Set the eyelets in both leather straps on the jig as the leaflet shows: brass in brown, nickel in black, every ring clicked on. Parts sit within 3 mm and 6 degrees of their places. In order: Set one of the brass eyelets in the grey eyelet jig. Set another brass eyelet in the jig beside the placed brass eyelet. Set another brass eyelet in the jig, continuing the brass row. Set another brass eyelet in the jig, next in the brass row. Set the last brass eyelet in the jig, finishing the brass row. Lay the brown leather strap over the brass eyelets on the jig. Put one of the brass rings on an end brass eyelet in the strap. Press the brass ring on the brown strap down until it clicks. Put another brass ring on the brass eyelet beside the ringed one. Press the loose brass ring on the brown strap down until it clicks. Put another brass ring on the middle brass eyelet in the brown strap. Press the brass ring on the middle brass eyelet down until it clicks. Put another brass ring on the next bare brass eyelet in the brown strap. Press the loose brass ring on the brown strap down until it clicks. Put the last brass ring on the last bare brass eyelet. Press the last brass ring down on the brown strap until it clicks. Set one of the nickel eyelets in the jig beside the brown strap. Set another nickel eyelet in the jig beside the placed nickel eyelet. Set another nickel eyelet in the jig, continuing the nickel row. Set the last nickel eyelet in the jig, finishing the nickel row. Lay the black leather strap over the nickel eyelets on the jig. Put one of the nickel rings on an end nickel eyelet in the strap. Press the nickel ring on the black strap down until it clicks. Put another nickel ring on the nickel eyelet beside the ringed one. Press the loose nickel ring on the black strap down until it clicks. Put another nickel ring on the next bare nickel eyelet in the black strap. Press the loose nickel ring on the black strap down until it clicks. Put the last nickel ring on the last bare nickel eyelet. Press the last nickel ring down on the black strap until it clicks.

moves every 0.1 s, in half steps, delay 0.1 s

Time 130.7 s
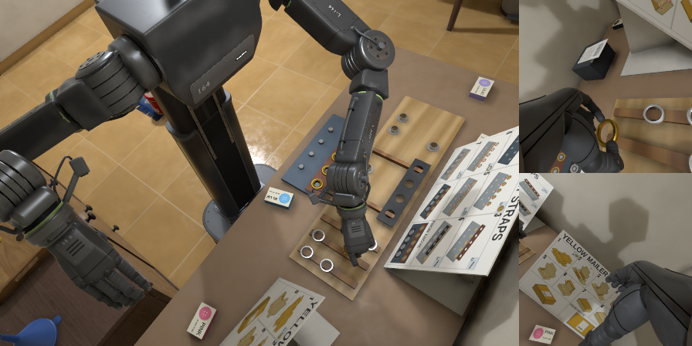C558 R422627284500600500573500432081t513490603i518589604m503590605r489590602l476588586e342615326 L516711317501600499491501600018t514483591i514441592m506463555r492465549l482466545e536649410

L527500672503564501500t500494498l500499499
L527502672503564501500r499499499
L527502672501564504500
L529502671501562504500
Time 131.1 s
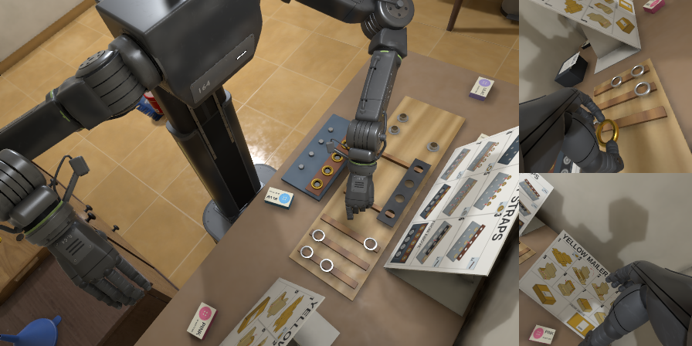C558 R422627284500600500573500432081t513490603i518589604m503590605r489590602l476588586e342615327 L520711345501600500527500596018t514483591i514441592m506463553r492464548l482465543e549640433

L529502671501562502500
L528502669501562502500
L528504669501562502500
L525506668501564502500
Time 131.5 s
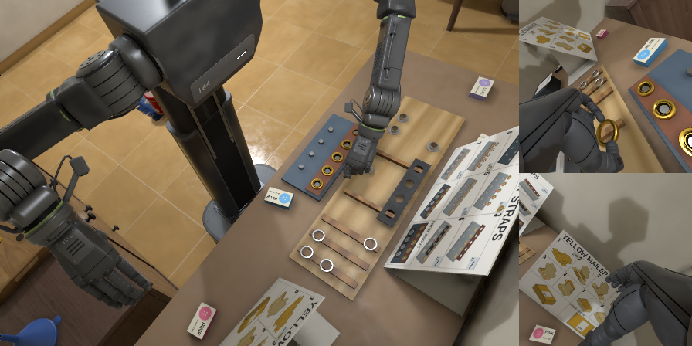C558 R422627284500600500573500432081t513490603i518589604m503590605r489590602l476588586e342615327 L525711372501600500558500581018t514483591i514441592m506463553r491464547l482464543e553629452

L526512665501562502500
L525522649501558502500
L520532627501550502500e484490547
L514544589501542502500
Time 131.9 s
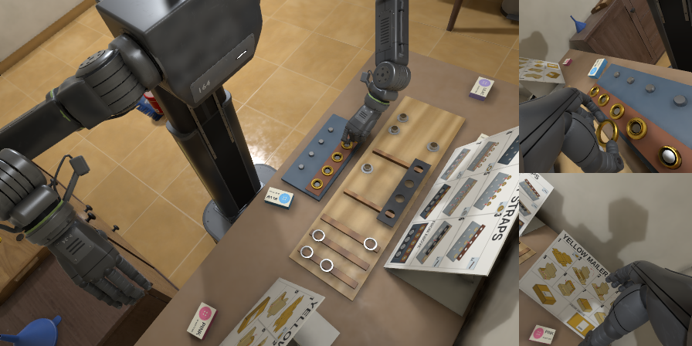C558 R422627284500600500573500432081t513490603i518589604m503590605r489590602l476588586e342615326 L530713399501600500582500557018t514483591i514441592m506463553r491464547l482464543e549626469

L508548555501532502500
L504538526
Lt499495498i501507498m500499499
Lt499498498i501505498
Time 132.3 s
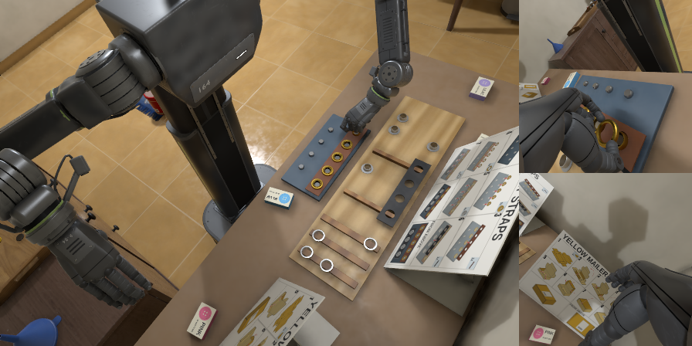C558 R422627284500600500573500432081t513490603i518589604m503590605r489590602l476588586e342615326 L532720410499600500592501539018t514483591i514441592m506463553r491464547l482464543e548627471

Li501504499m500500501r500501501l501501501
Lm500501502
Lm500501503r500501502
L501504502t500499499l500501501
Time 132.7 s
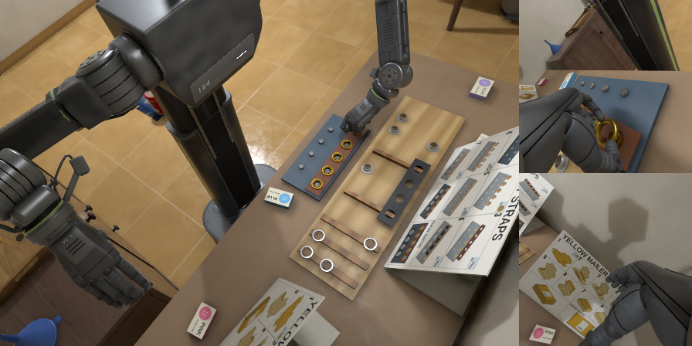C558 R422627284500600500573500432081t513490603i518589604m503590605r489590602l476588586e342615326 L532721411499600500592501538018t514482590i514440592m506462554r491465548l482465544e548628470

L502514499
L504520499
L502520499
L501518502
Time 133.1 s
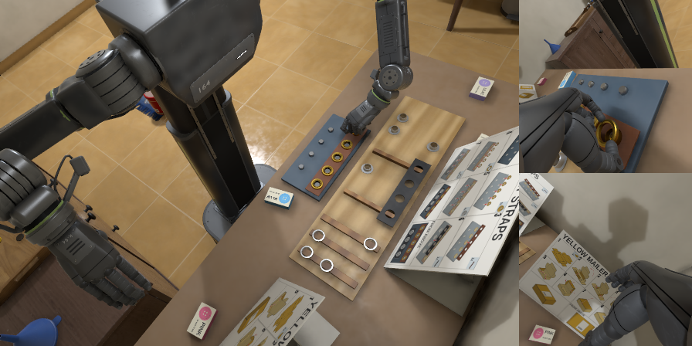C558 R422627284500600500573500432081t513490603i518589604m503590605r489590602l476588586e342615326 L532723410499600500592501538018t514483590i514441592m506463556r491465549l482466545e548629469

L499514503
L499510503t500499500i500502499
Lt500499500i500501500
Lt500501500i500499500
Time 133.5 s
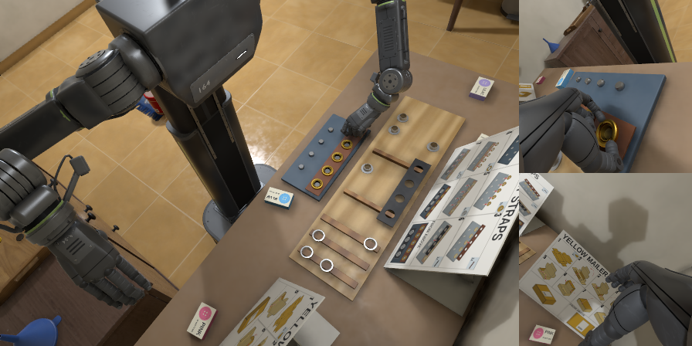C558 R422627284500600500573500432081t513490603i518589604m503590605r489590602l476588586e342615326 L533726410499600500592501538018t514483590i514441592m506463556r491465549l482466545e548630468

Lt500502500i500498500
hold
Lt500502500
Lt500501500i500498500m500500501r500500501
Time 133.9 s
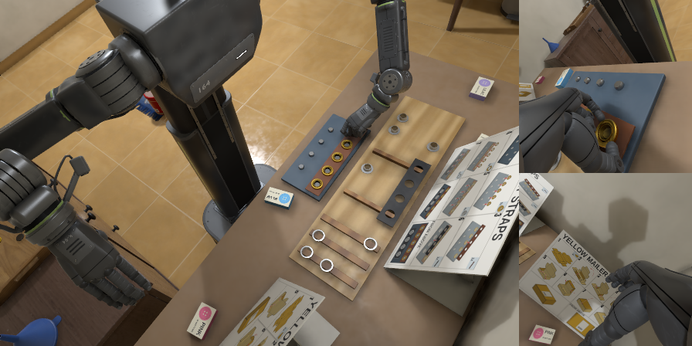C558 R422627284500600500573500432081t513490603i518589604m503590605r489590602l476588586e342615326 L533726410499600500592501538021t514485590i514439592m506463556r491465549l482466545e548631468

Lt500499500i500499500m500500503r500501502l500500501
L500496500m500500505r500501504
L500492500r500501504l500500501
L500488500499502498500m500500504r500500504l500500501
L500488500r500500502l500500501
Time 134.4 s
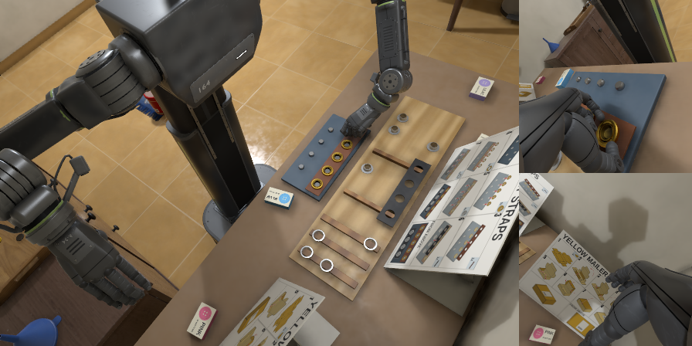C558 R422627284500600500573500432081t513490603i518589604m503590605r489590602l476588586e342615326 L533725410499600500592501538020t514484591i514438592m506463560r491466553l481466546e548630468

L500490500l500500501
Lr500500501l501500501
L498496501l501500501
Ll500500501
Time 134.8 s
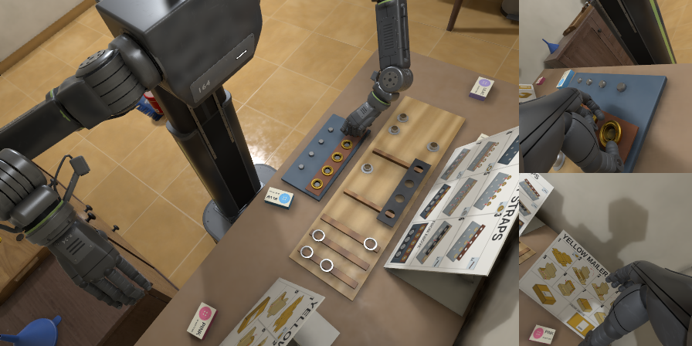C558 R422627284500600500573500432081t513490603i518589604m503590605r489590602l476588586e342615326 L533724410500600500593500537020t514483591i514438592m506463562r491466555l482466547e548629469

Lt500495500i500506499l500501503
hold
hold
Li501505500
hold
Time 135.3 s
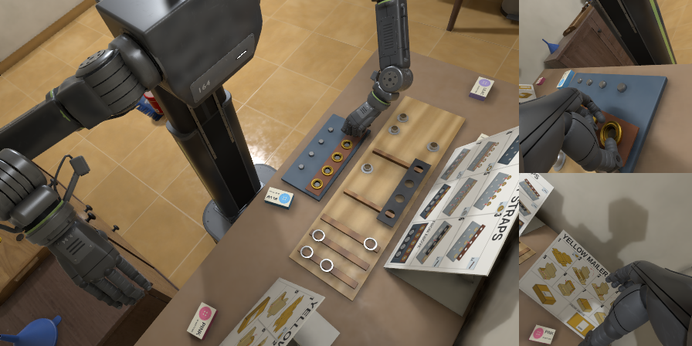C558 R422627284500600500573500432081t513490603i518589604m503590605r489590602l476588586e342615326 L533724410500600500593500537013t514479591i514443591m506463562r491466556l482467550e548629469

Lt500498500
Lt501497500i500501500
Lt501500500
Lt500499499i500503499m500500499r500500499l501500499
Lt500499500i499500500m499500500r501500500l501500500
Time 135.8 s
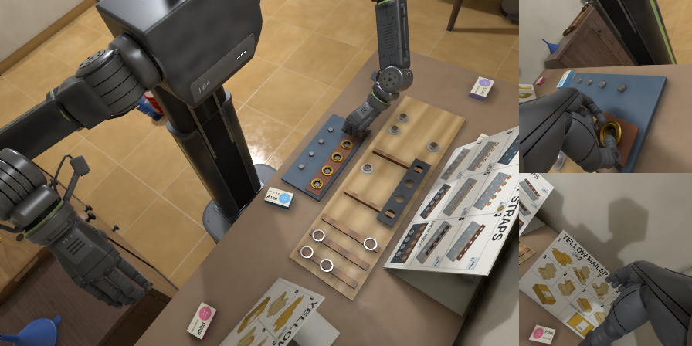C558 R422627284500600500573500432081t513490603i518589604m503590605r489590602l476588586e342615326 L533724410500600500593500537009t514477590i515447591m506463562r491466556l482467550e548629469

Lt500498499i500501499
Lt501499500i500498500m500500501
Lt500499500
Li500499501r499500500
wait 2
L499502503502498499500
L499508503t500502500i500499500
L499510503
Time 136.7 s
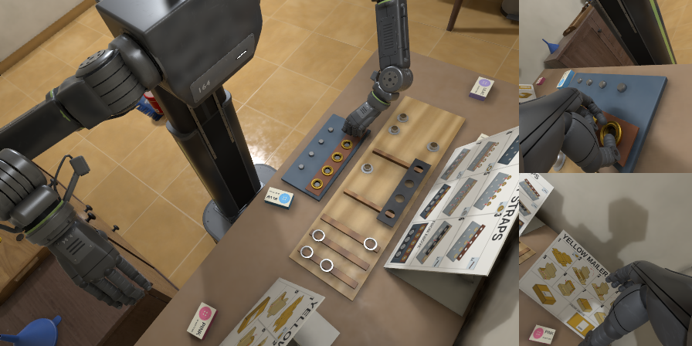C558 R422627284500600500573500432081t513490603i518589604m503590605r489590602l476588586e342615326 L533724410500600500593500538007t514475590i515446592m506463563r491466556l482467550e548629469

L499510503
L499510503i499499500
L501512502i499498501
L501514502
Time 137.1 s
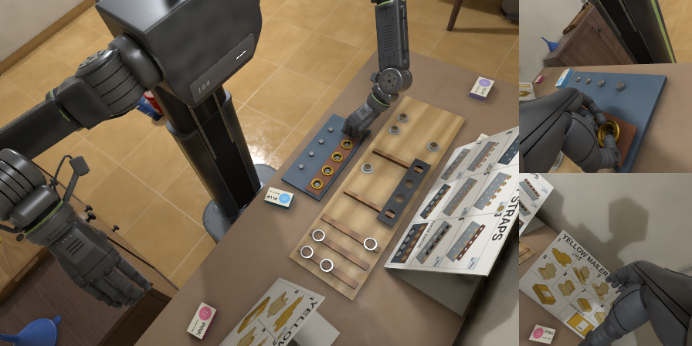C558 R422627284500600500573500432081t513490603i518589604m503590605r489590602l476588586e342615326 L533725410500600501592500538009t514476590i515446590m506463563r491466556l482467550e548630468

L501516502t500502501i499496502
L501518502i499495503
L501520502t500503502
L501522502t500503503i499494504
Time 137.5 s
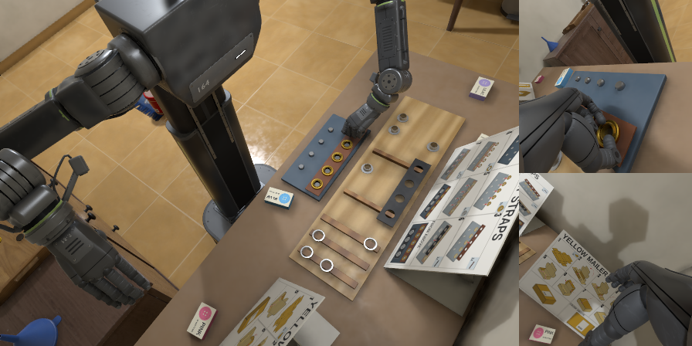C558 R421627284500600500573500432081t513490603i518589604m503590605r489590602l476588586e342615326 L533726410500600500592499538009t514477589i515446589m506463563r491466556l482467550e548631468

L501522504t500503504i498494505
L501522504i498493505
Lt500504505i498492506
hold
Li498491506
Lt499505506i497490507
hold
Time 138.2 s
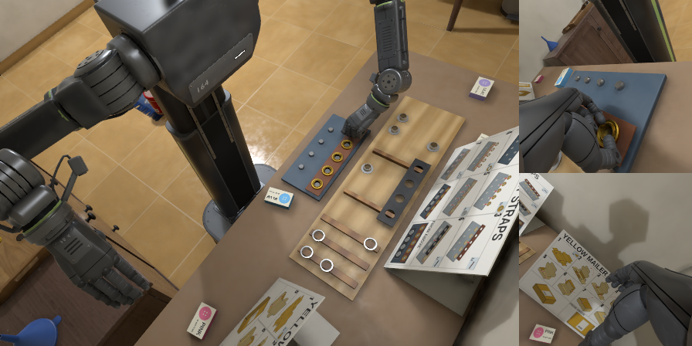C558 R421627284500600500573500432081t513490603i518589604m503590605r489590602l476588586e342615326 L533726410501600500592499538009t514477589i515446589m506463563r491466556l482467550e548631468

L501518504t499508506i497487507
L501506502t499509506i497485507
L501494502t499510505
L501482502t499511505i497484506
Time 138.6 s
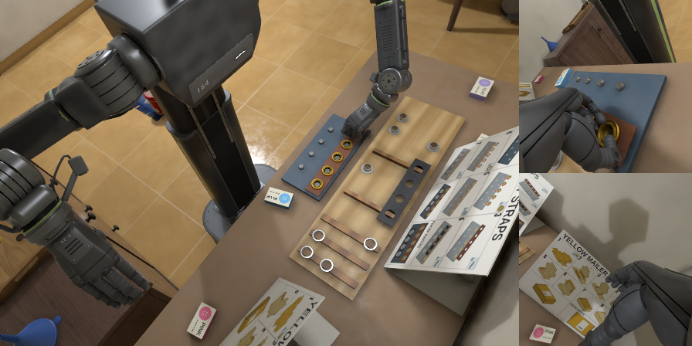C558 R421627284500600500573500432081t513490603i518589604m503590605r489590602l476588586e342615326 L532725410501600501592499538011t514477591i514443592m506463563r491466556l482467550e548630468

L502460499500490500500t499514503i499495499
L502436493498476501500t499516500i501500496e498460533
L504426466498458501500t500505497i501502496e501458525
L506434427498444501500t500498496i501502497
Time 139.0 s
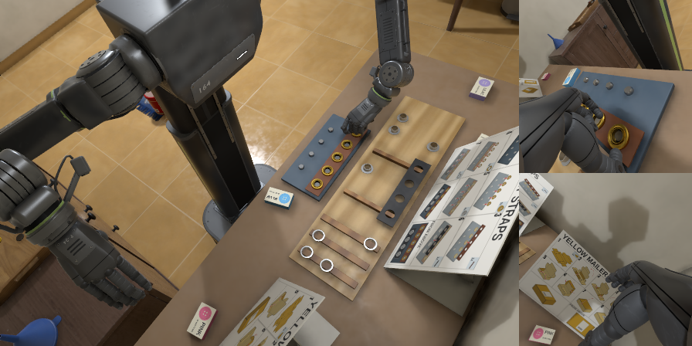C558 R422627284500600500573500432081t513490603i518589604m503590605r489590602l476588586e342615326 L533718409501600500589499545032t513493594i513432594m506463563r491466556l482467550e548627471

L512458391500434500500
L516484368500430500500
L515512370498432501500
L512538391497438499500t500499500
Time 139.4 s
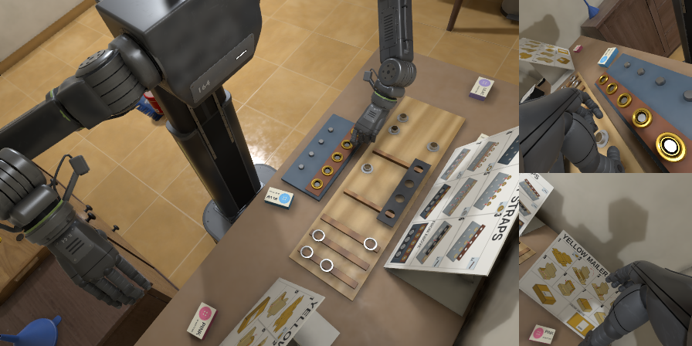C558 R422627284500600500573500432081t513490603i518589604m503590605r489590602l476588586e342615326 L535712392501600501567499574027t513489591i513434591m506463563r491466556l482467550e550625469

L508552424497448499500
L503556456497458499500
L499546481497472499500
hold
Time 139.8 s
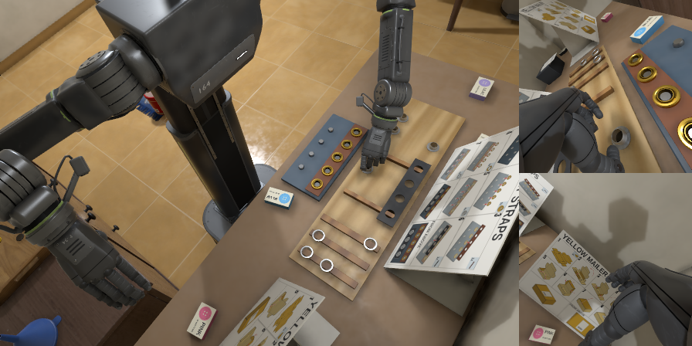C558 R422627284500600500573500432081t513490603i518589604m503590605r489590602l476588586e342615326 L536720380500600501543499590027t513488591i513434591m506463563r491466556l482467550e552629458

hold
hold
hold
hold
L501520502e499508487
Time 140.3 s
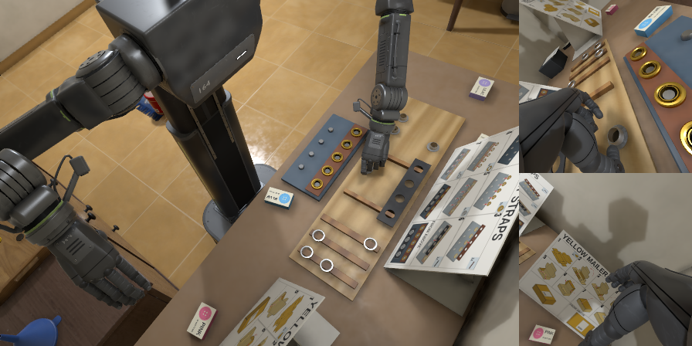C558 R422627284500600500573500432081t513490603i518589604m503590605r489590602l476588586e342615326 L536722379500600500539499592027t513488591i513434591m506463563r491466556l482467550e551631456

L501538502498498501500t500497500i500503500e496518484
L501544502t501495500i501505500
L499538503
Li501505500
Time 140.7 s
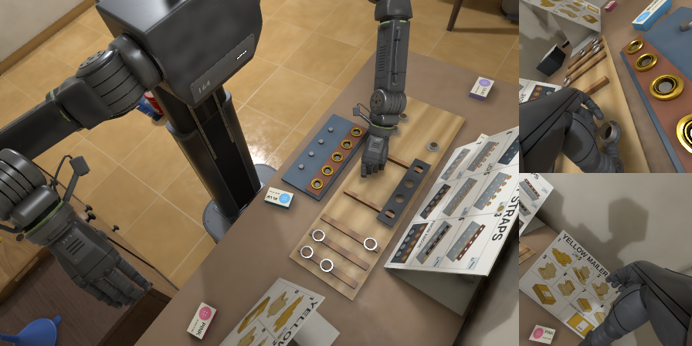C558 R422627284500600500573500432081t513490603i518589604m503590605r489590602l476588586e342615326 L536728379500600500539500592022t513485591i514437592m506463563r491466556l482467550e551633454

L499512503i500505500
L499504503t500499500
Lt499503500i500505500
hold
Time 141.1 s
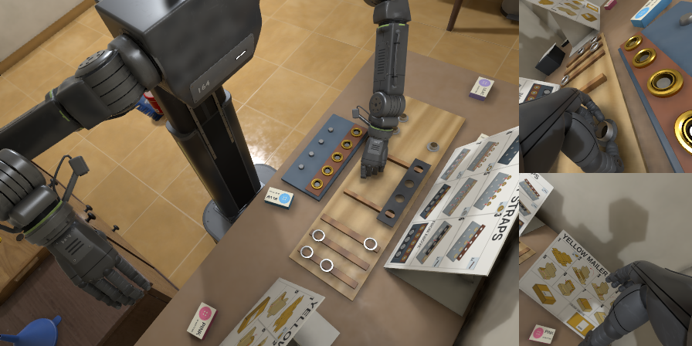C558 R421627284500600500573500432081t513490603i518589604m503590605r489590602l476588586e342615326 L536729379500600499538500592019t514484591i514440591m506463563r491466556l482467550e550635454

L500502504i501505500
Lt500502500
L500500506i500504500
L500494504t500499500i500501500
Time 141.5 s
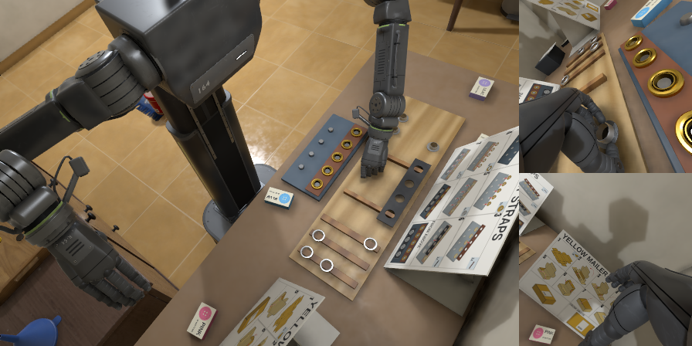C558 R422627284500600500573500432081t513490603i518589604m503590605r489590602l476588586e342615326 L536729379500600500538500592020t513486590i515443591m506463563r491466556l482467550e550635454

L500484504t500495499i500502499m500500498r500500499l500500499
L499468503m500500497r500500497l500500498
L499452503t501495500i501504499
L488432502500496500500t500496499i501507498m500500497l501500498
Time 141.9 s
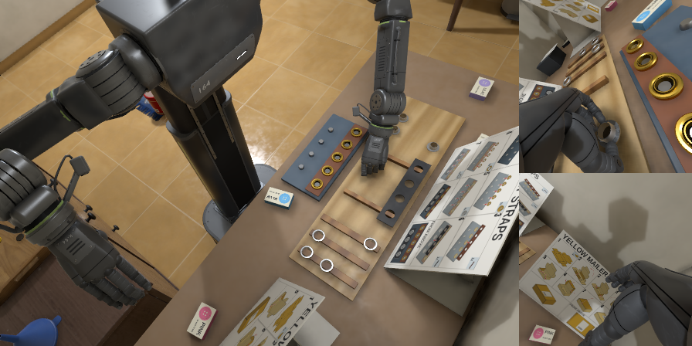C558 R422627284500600500573500432081t513490603i518589604m503590605r489590602l476588586e342615326 L536726379500600500538500592018t513483590i514442591m506463561r491466554l482467549e551634454

L472420504500492500500t500495499i501509497m500500497r500500498l501500498
L434426508501488502500t500494498i502510497r500500498
L396442514501484502500i502510496m500500497r500500498l500500498
L369466516500482500500
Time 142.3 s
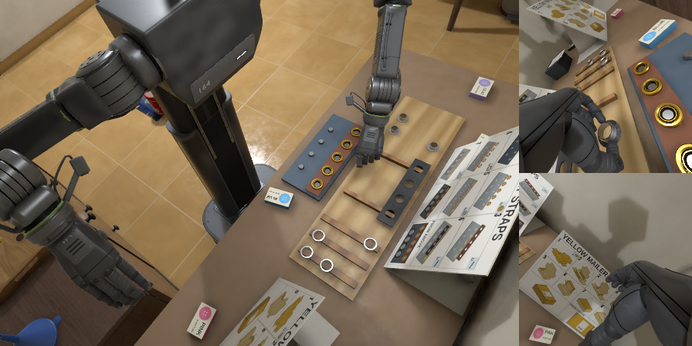C558 R422627284500600500573500432081t513490603i518589604m503590605r489590602l476588586e342615326 L532716380500600500535500594017t514483592i514443592m506463558r492466552l483467547e552628460

L356484516499480498500i501509496m500500498r500500498l500500498
L356498514497480499500m500500498r500500498
L358510514497480499500
L374522512498480501500
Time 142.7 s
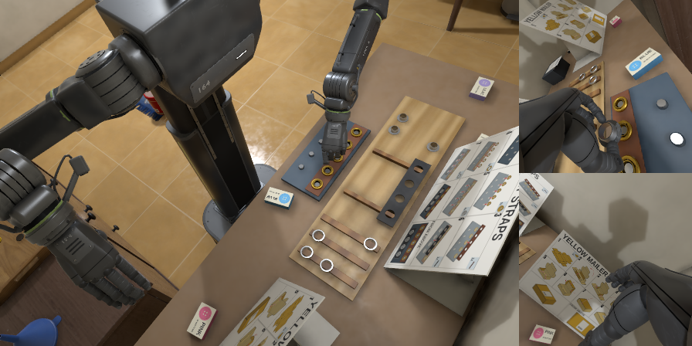C558 R422627284500600500573500432081t513490603i518589604m503590605r489590602l476588586e342615326 L507712383500600501525499597017t514483592i515443592m506463555r492467550l482467545e546637466

L395532510498482501500m500499498r500499499l500499499
L428540508498486501500
L457544506
L482534505
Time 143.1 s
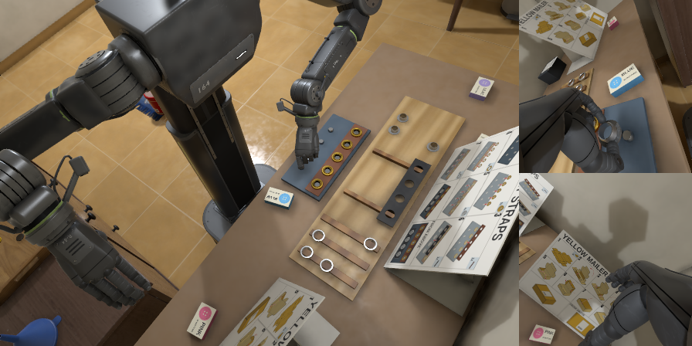C558 R422627284500600500573500432081t513490603i518589604m503590605r489590602l476588586e342615326 L490718384500600500515500599018t514483592i515443592m506462553r492466549l482466544e538651466

L493518503500498500500t499493496r500499499l500499499
L499506503
hold
hold
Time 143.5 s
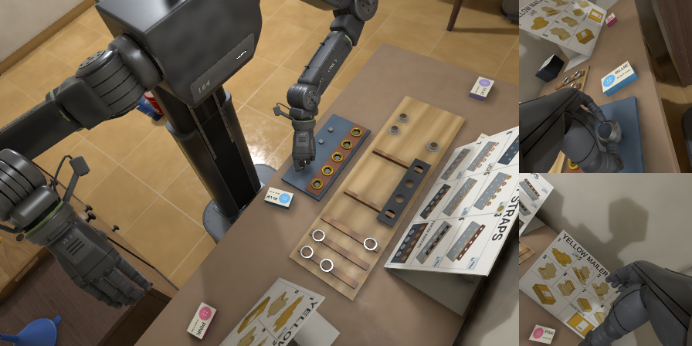C558 R422627284500600500573500432081t513490603i518589604m503590605r489590602l476588586e342615326 L489721385500600500514500599018t514483592i514443592m506462552r492465548l482465543e535654465

L502510499501500504500t499494497r500499499e507496491
L505520496504500509500
L505526496
L504528499
